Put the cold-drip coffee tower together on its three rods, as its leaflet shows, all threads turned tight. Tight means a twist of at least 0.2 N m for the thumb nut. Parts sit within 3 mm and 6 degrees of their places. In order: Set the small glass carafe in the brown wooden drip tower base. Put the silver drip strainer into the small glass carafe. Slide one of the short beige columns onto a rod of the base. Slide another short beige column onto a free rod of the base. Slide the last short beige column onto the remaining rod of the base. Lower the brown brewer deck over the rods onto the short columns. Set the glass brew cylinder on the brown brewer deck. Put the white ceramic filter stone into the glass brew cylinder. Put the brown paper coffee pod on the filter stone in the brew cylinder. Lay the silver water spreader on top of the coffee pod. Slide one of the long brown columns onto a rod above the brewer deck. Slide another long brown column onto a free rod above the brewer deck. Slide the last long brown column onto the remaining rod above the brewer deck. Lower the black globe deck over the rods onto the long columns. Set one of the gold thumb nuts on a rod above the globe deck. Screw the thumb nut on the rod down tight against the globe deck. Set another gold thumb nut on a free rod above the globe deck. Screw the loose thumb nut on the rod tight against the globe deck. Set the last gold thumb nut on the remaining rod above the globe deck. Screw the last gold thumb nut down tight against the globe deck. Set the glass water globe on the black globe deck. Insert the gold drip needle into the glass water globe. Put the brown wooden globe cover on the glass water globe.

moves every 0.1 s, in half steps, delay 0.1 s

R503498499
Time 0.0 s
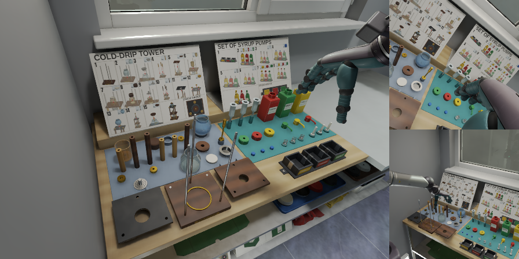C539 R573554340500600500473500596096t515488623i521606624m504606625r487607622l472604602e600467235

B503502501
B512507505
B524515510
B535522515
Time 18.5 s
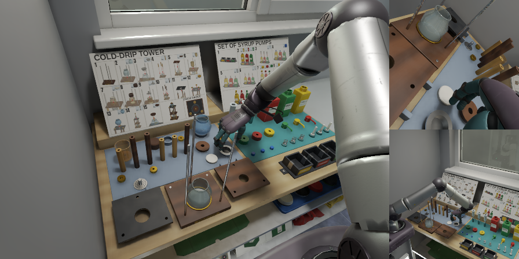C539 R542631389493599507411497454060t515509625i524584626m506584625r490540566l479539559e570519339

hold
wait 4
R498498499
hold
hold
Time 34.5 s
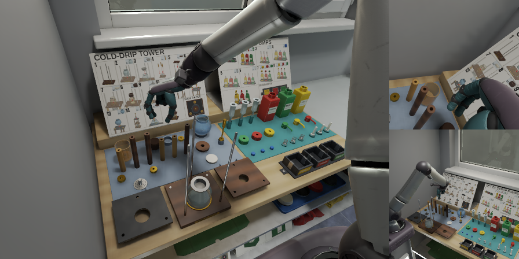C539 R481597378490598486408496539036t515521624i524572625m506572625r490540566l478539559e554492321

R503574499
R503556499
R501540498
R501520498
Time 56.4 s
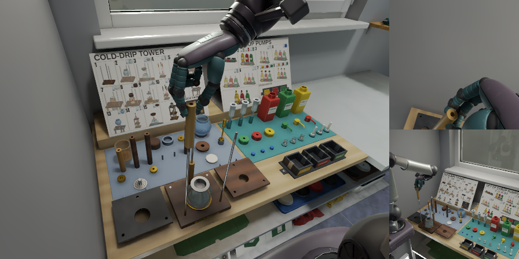C539 R504551325491597479402488483004t514540623i525563626m506553623r490540560l479538555e558467268

R503508499
hold
hold
hold
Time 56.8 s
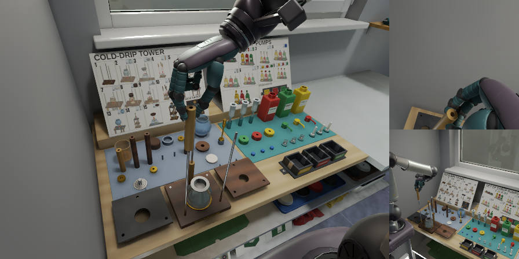C539 R504553325491597479402488483004t514540623i525563626m506553623r490540560l479538555e558467269

R501512498
R501528498497500501500
R503550499491498500500
R504566502486498497500
R503582504482498496500
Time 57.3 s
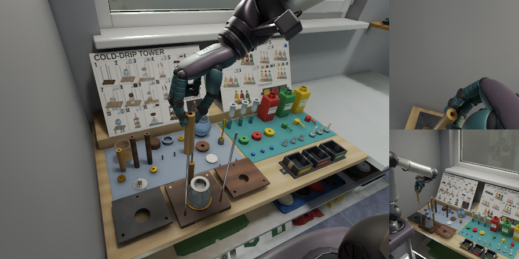C539 R504557324491597477402487483004t514540623i525563626m506553623r490540560l479538555e559468272

R500592504479498497500
R501598503479498497500
R502600501483498498500
R502600501490498497500
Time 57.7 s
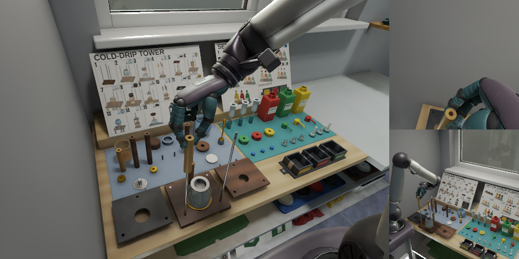C539 R504573325494594465402487483004t514540623i525563627m506553623r490540560l479538555e561472290

R501598498
R501598498
R502596496
R502596496
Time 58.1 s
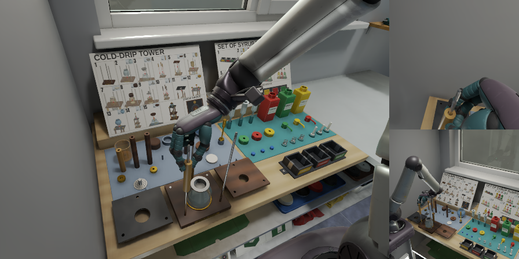C539 R504591325495592461402488483004t514540623i525564627m506553623r490540560l479538555e561480306

R502594496
R501588498
R501578498
R501564498
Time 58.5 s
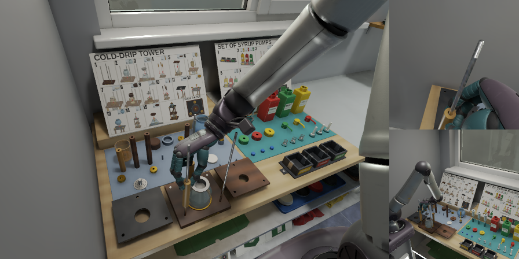C539 R504608325495592461402488483004t514540623i525564627m506553622r490540560l479538555e562490319

R503550499
R503536499
R501526498
hold
